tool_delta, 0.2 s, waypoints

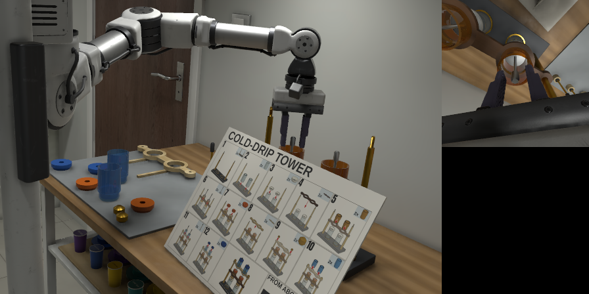R 192 314 1080, 0 100 0, -100 0 3, 32. Base. Camera 548, 2 30 95, 100 -8 0

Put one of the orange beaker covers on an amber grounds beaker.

R500500482500500500540
